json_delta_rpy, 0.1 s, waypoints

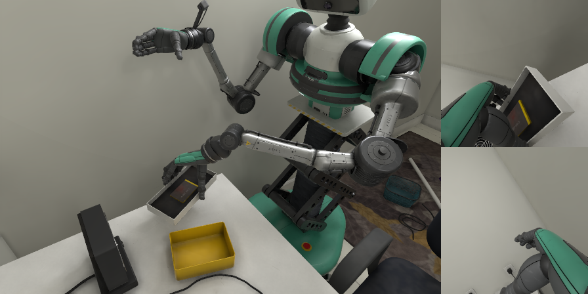R 582 -161 427, 59 79 -16, 80 -53 28, 96, tips 15 -12 123, 21 106 124, 4 106 125, -13 107 122, -28 104 102. L 624 36 96, 39 14 -91, -41 91 -4, 96, tips 15 12 123, 21 -104 125, 4 -96 125, -13 -96 122, -27 -91 108. Camera 862 578 667, -44 -67 -59, -84 54 1

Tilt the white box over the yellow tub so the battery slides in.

{"right": {"position": {"x": -0.1, "y": -0.4, "z": 0.0}}, "left": {"position": {"x": 20.1, "y": 7.6, "z": 8.2}, "rotation": {"roll": -1.6, "pitch": 2.5, "yaw": 20.7}, "grip": 0.85, "thumb": {"thumb_x": -0.1, "thumb_y": -17.4, "thumb_z": 4.1}, "index": {"index_x": -0.9, "index_y": 7.1, "index_z": 2.0}, "middle": {"middle_x": 0.2, "middle_y": 6.9, "middle_z": -0.1}, "ring": {"ring_x": 0.1, "ring_y": 1.1, "ring_z": 0.7}, "little": {"little_x": -0.8, "little_y": -3.4, "little_z": -1.5}}}
